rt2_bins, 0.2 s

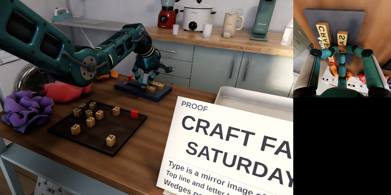R 706 12 51, 22 26 -94, -82 57 -4, 18, tips 0 -20 152, 17 10 152, -11 6 149. Base. Camera 1 -355 406, 79 39 -47, 45 -89 2

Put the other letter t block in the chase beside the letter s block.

0 127 128 126 128 128 128 249 128 128 128 128 128 128 128 128 128 128 128 128
